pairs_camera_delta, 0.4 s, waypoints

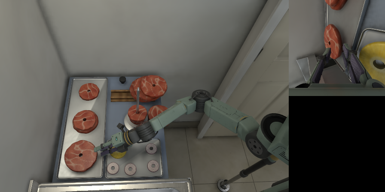R -203 253 1055, -85 41 32, 49 38 79, 35. Base. Camera 1089, 4 -54 -84

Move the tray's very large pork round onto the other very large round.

position x=-22 y=+14 z=+11 rotation rx=+0.0 ry=-0.1 rz=+0.2 | base forward=+0 left=+0 turn_left=+0.0
